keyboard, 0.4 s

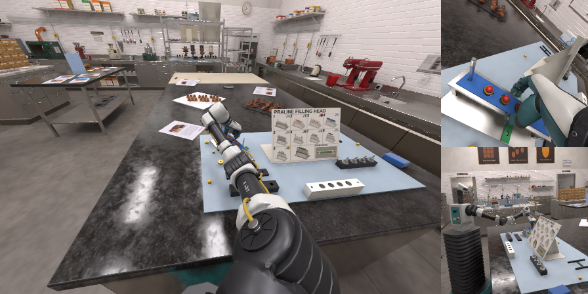R 78 459 738, -3 100 7, 87 -1 50, 47, tips 15 14 125, 24 78 126, 6 75 125, -10 43 56, -22 41 51. Base. Head -58 34. Camera 564, 2 58 81, 100 -3 0

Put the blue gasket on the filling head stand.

> a3 r27 q4 z16 thumb 0 -3 0 index 0 4 0 middle 0 5 0 ring 0 -2 7 little 1 -3 5
